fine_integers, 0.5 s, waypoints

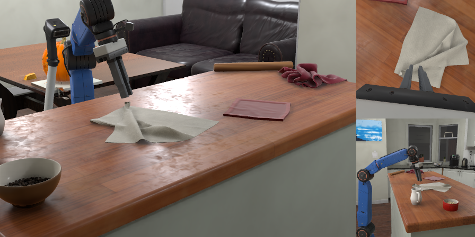R 523 -539 1132, 30 -10 -95, -32 -95 0, 19. Camera 749 -2117 1568, -4 95 -31, 100 3 -1
52253,-53902,113228,30118,-4956,4848,1868

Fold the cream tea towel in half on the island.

51521,-68133,113601,27920,-8982,6344,2268
